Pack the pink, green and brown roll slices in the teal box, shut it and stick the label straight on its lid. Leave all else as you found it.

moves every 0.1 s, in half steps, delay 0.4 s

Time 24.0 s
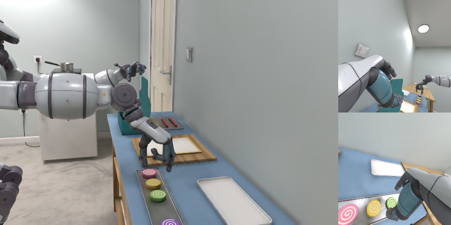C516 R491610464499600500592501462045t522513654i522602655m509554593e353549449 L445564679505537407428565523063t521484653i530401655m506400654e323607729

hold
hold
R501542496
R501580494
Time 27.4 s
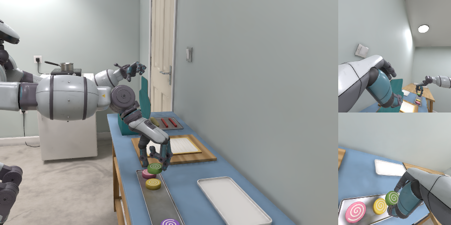C516 R488612475501600499594499465030t522523653i522592654m509554586e353549448 L445564679504537407428565523063t521484653i530401655m506400654e323607729

R470492604502480502500t500501501
R470492604502482502500m500500501
R470494604502482500500i500499500m500500501
R470494604502480500500t500501500e521492515
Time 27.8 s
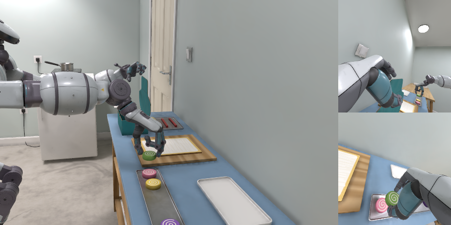C516 R482610498501600499598499480031t521522653i522592655m509554589e353549448 L445564679504537407428565523063t521484653i530401655m506400654e323607729

R470492604502480502500e526490520
R469492604500482502500e528484523
R470492604500482500500e529480525
R470492604502480500500m500500501e531482527
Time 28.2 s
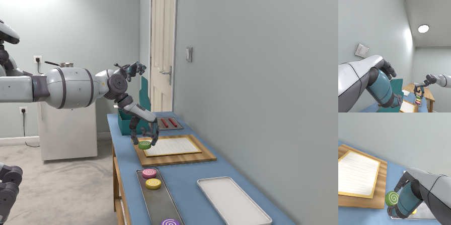C516 R475609521501600499600499493031t521522654i522593655m509554590e356546451 L445564679504537407428565523063t521484653i530401655m506400654e323607729

R470490604502480500500e532482530
R469492604500482500500e534482532
R470492604500482500500
R470492604502480500500
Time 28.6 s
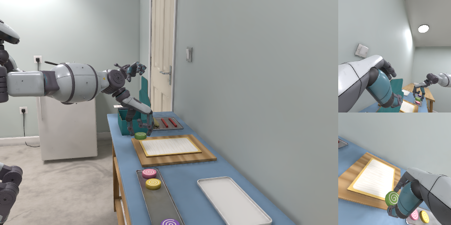C516 R469607543500600499600500508032t521522654i522593655m509554590e362543456 L445564679504537407428565523063t521484653i530401655m506400654e323607729

R470490604502480500500
R470490604502482502500e540482548
R471492602500482500500
R473496603500480500500
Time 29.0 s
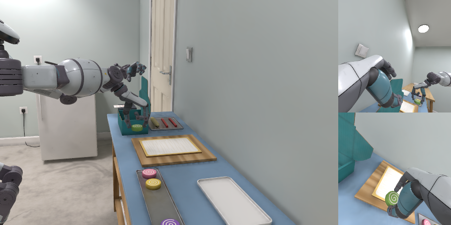C516 R462605566501600499598500522032t521522654i522593655m509554591e370539463 L445564679504537407428565523063t521484653i530401655m506400654e323607729

R472496604502480500500
R474498605502480500500i500499500e539482562
R477500603500478500500e540490566
R479502604500478500500e540490570
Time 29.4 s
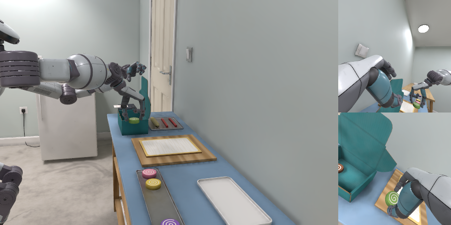C516 R456604588500600499594500535032t521522654i522593655m509554591e379534474 L445564679504537407428565523063t521484653i530401655m506400654e323607729

R480504606502478500500e538490576
R480504606502478500500i500499500e536492578
R482504607502478500500e534498577
R482506607502478500500e531500579
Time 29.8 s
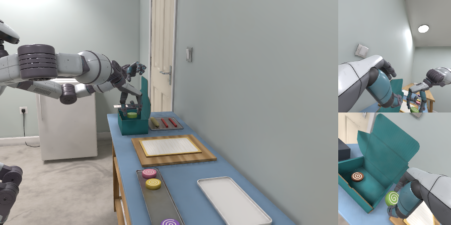C516 R450603611500600499587500550032t521522654i522593655m509554591e388530488 L445564679504537407428565523063t521484653i530401655m506400654e323607729

R486506581500482498500
R493502539
hold
hold
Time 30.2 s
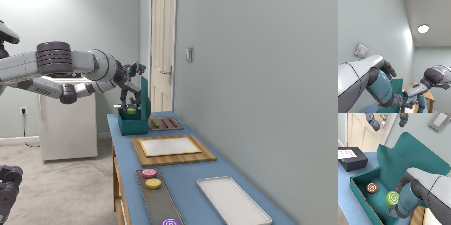C516 R446604634499600499577501563032t521522654i521593655m509554591e396528505 L445564679504537407428565523063t521484653i530401655m506400654e323607729

R501500496502500500500
R502520500
R508554502
R510580500e512542509
